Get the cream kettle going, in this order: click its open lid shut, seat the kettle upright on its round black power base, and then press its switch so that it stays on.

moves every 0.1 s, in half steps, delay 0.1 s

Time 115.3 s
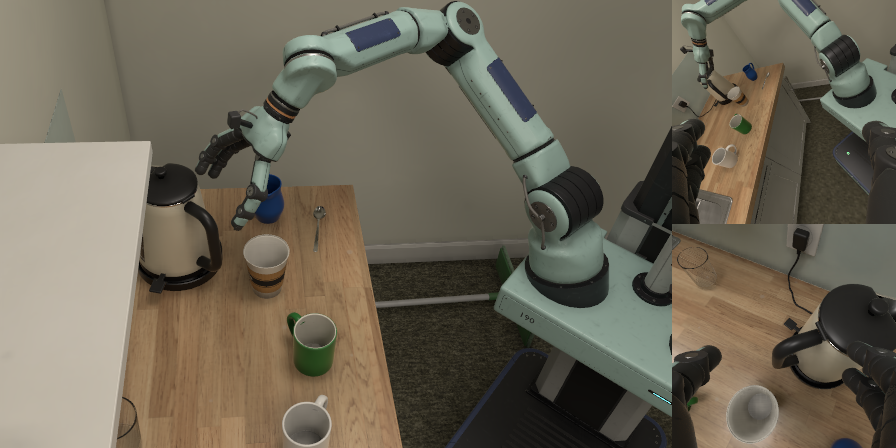C545 R459712476449582473453500589129t500423678i515574679m485574679e565668552 L631656387453561564588535531152t500592677i515409678m485409678e729633398

R470496439503502495500t500500499i500501500m500501500
R462500439503500497500t500498499i500502499m500502499e447518436
R456508432e433542439
R450520431500500500500e430560442
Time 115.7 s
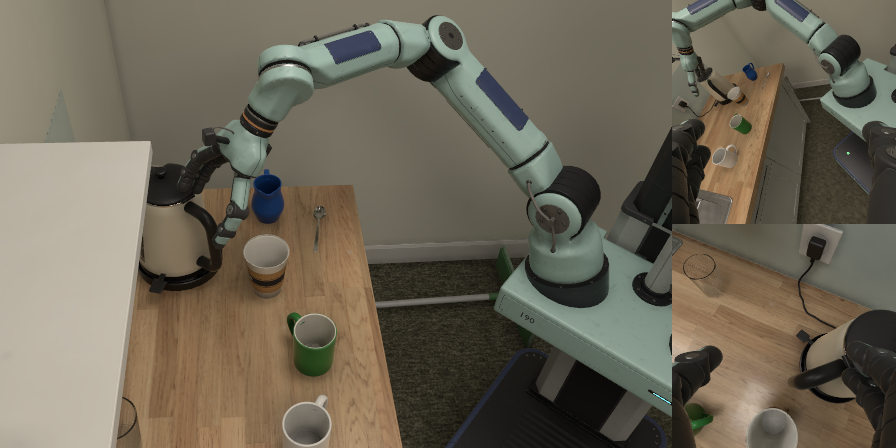C545 R452711463453585475454500589128t500424677i515574678m485574678e554668537 L631656387453561564588535531152t500592677i515409678m485409678e729633398

R447544438500502500500e434564445
R449570448e446562453
R459590462
R467600479
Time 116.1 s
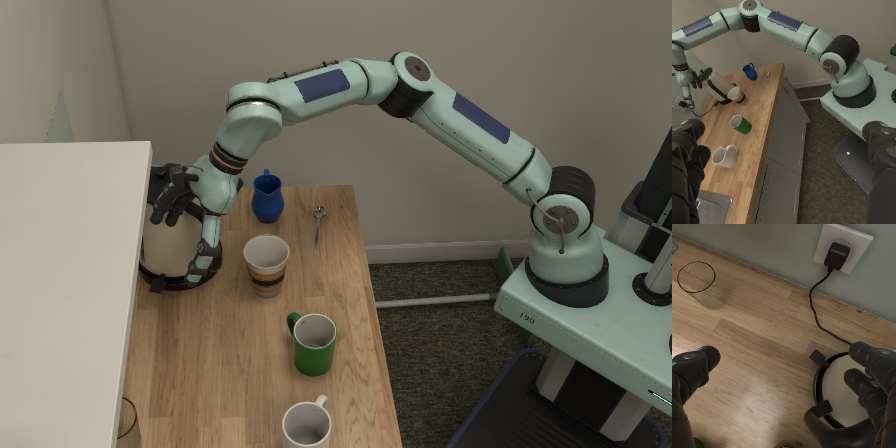C545 R440726449454585476454500589130t500423677i515576678m485576678e539684523 L631656386453561564588535531152t500592677i515409678m485409678e729633398

R471604490
R474604492
R475596491
R480580492
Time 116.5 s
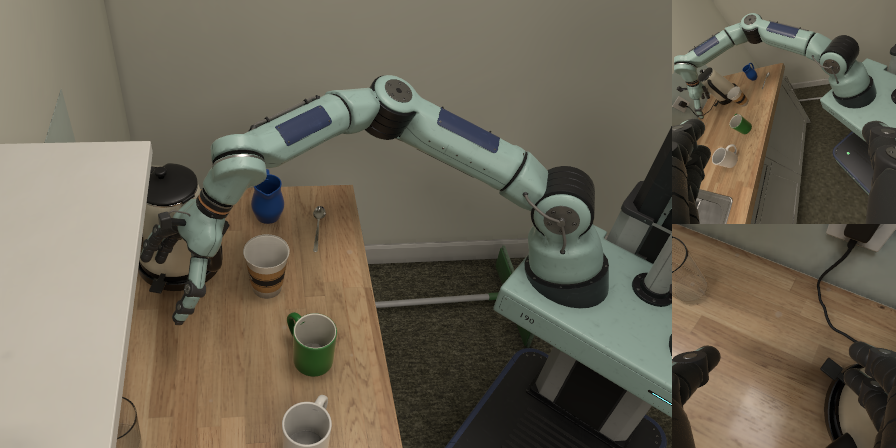C545 R435745447453585476454500589130t500423677i515576678m485576678e534693523 L631656387453561564588535531152t500592677i515409678m485409678e729633398

R487558497
R493540497
R498530498
R498524500
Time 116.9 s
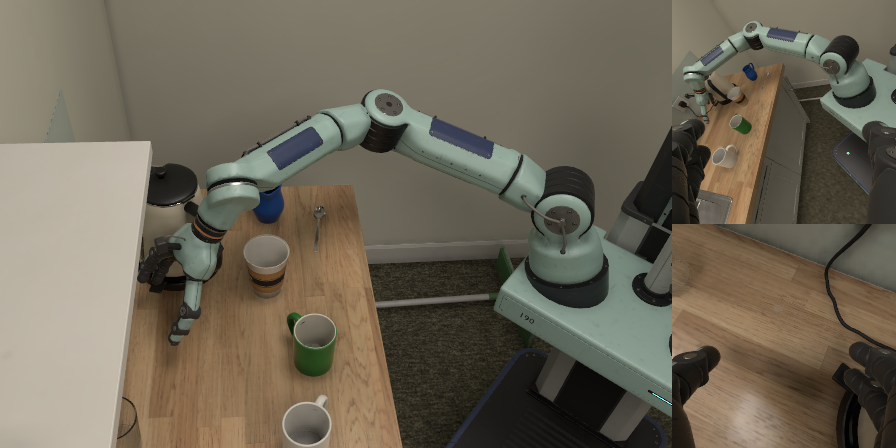C545 R432757446453585476454500589130t500423677i515576678m485576678e531702522 L631656387454561564588535531152t500592677i515409678m485409678e729633398

R500520502
R500516500
R500510500
hold
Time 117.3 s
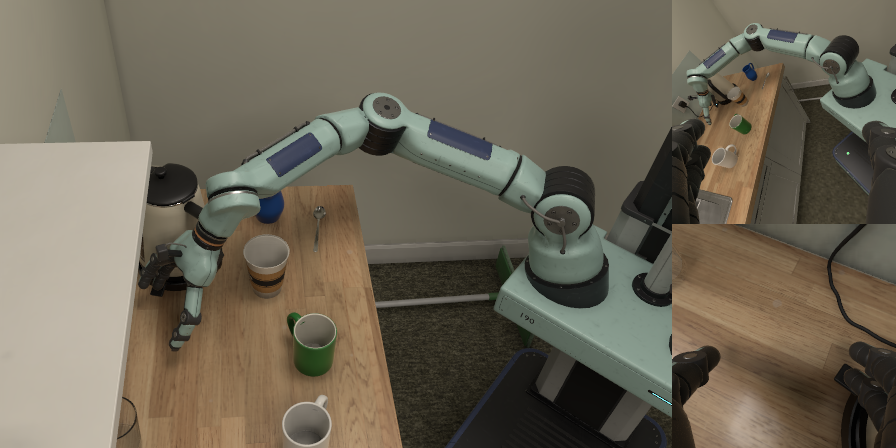C545 R432761446453585476454500589130t500423677i515576678m485576678e531704523 L631656387454561564588535531152t500592677i515409678m485409678e729633398

hold
R500490500
R502480500
R506462499
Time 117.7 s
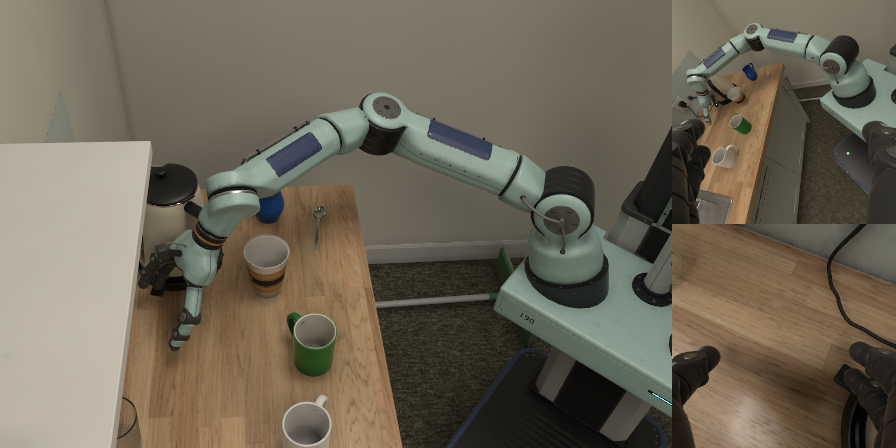C545 R432760446453585476454500589130t500423677i515576678m485576678e531703523 L631656387454561564588535531152t500592677i515409678m485409678e729633398

R512446497t500499500i500501500
R525432492t500496500i500504500m500504500
R541424489t500492500i500508500m500508500
R552420486i500510500m500510500e521450510
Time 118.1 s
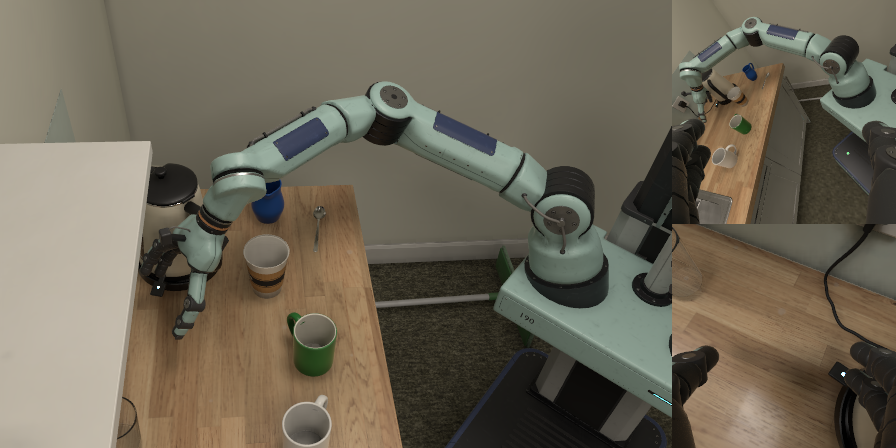C545 R438746445452585476454500589138t500419677i515580678m485580678e534694524 L631656387454561564588535531152t500592677i515409678m485409678e729633398

R556420485t500489500i500511500m500509501
R556424485t500493500m500507500
R556428485t500495500
R550438487
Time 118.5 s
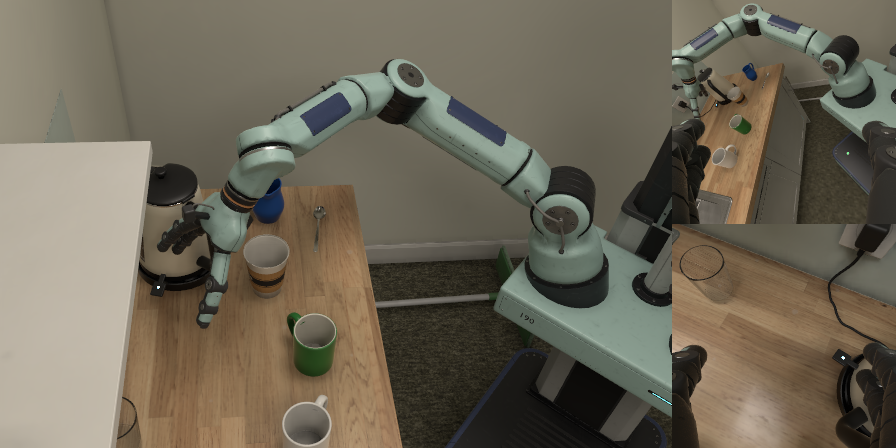C545 R450729442452584476454500589152t500409676i515591678m485590678e540683526 L631656387454561564589535531152t500592677i515409678m485409678e729633398

R543452488
R527468492
R516482497
R508490498
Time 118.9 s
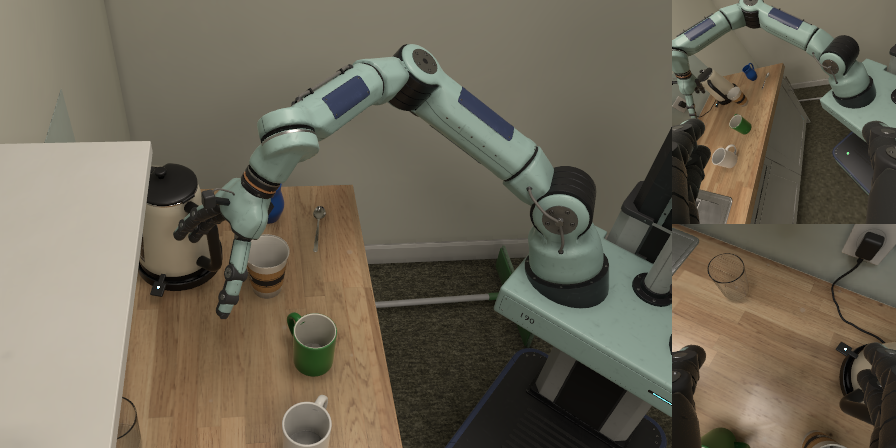C545 R456721440452585476454500589152t500408676i515591678m485590678e543677526 L631656386454561564588535531152t500592677i515409678m485409678e729633398

hold
hold
hold
hold
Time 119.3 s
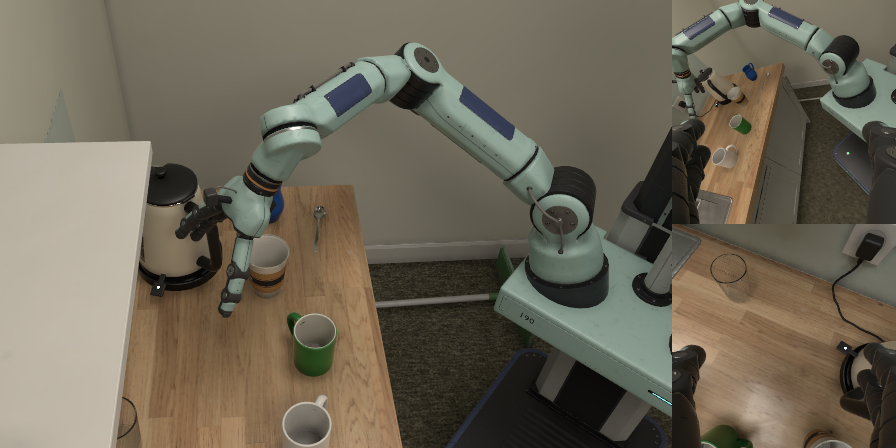C545 R457721440453585476454500589152t500408677i515591678m485590678e543677526 L631656387454561564588535531152t500592677i515409678m485409678e729633398

hold
hold
hold
hold
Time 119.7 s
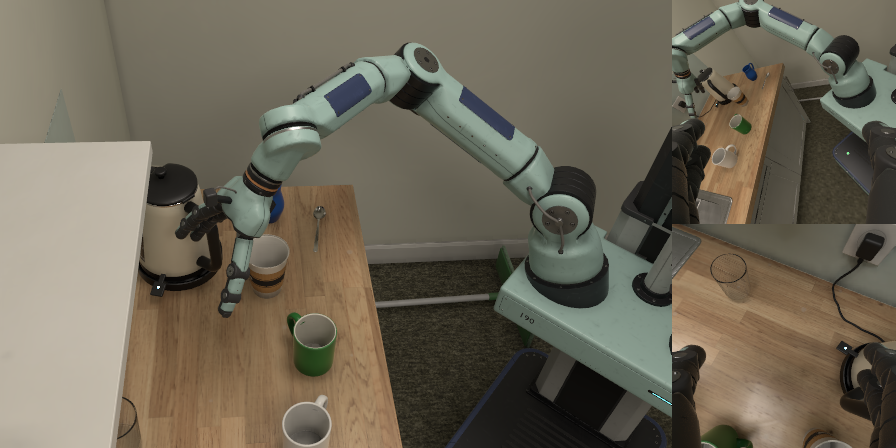C545 R457721440453585476454500589152t500408677i515591678m485590678e543677526 L631656387454561564588535531152t500592677i515409678m485409678e729633398

hold
hold
hold
hold
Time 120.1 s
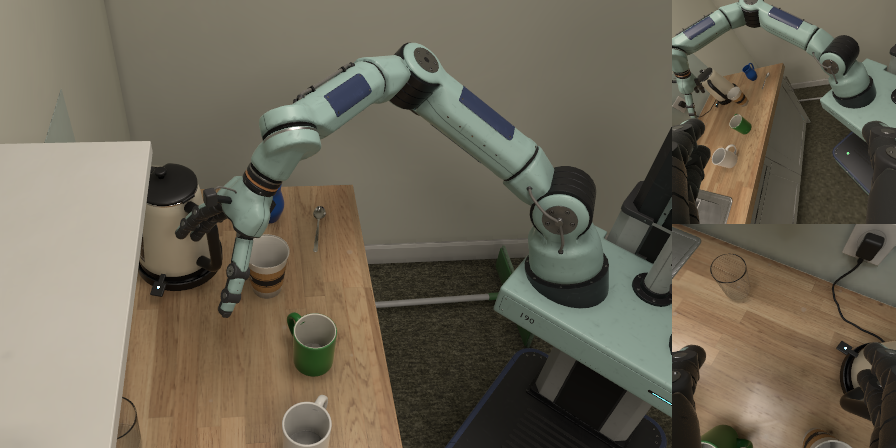C545 R457721440453585476454500589152t500408677i515591678m485590678e543677526 L631656387454561564588535531152t500592677i515409678m485409678e729633398

hold
hold
hold
hold
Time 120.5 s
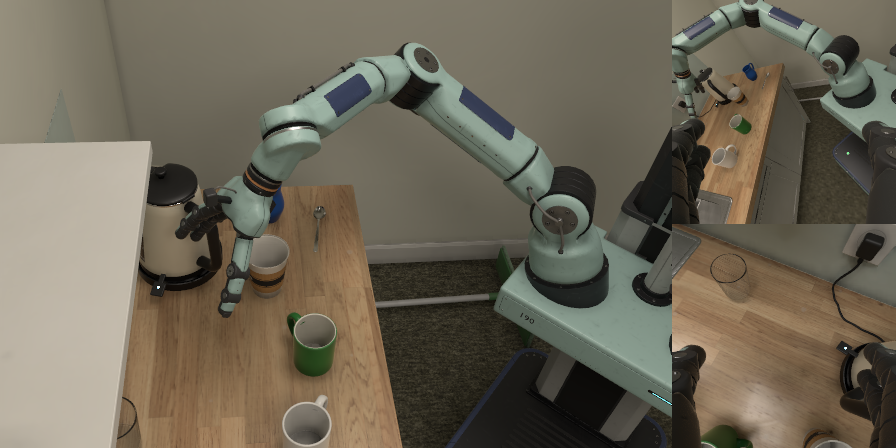C545 R457721440453585476454500589152t500408677i515591678m485590678e543677526 L631656387454561564588535531152t500592677i515409678m485409678e729633398

done
